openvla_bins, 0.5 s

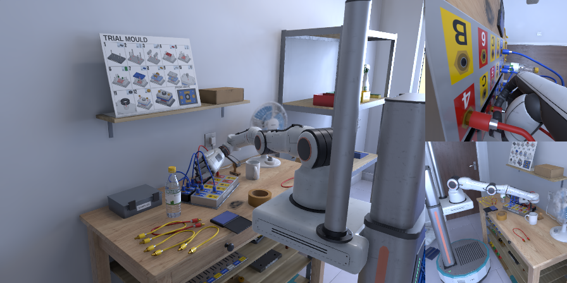R -92 192 1622, -80 56 20, -11 19 -97, 0, tips 22 55 152, 26 84 157, 9 64 89, -14 61 80, -31 59 73. Base. Camera 641, 0 -97 -25

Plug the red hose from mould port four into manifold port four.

126 125 128 128 128 128 19 125 98 141 122 157 144 128 125 139 128 125 138 128 125 138 128 128 128
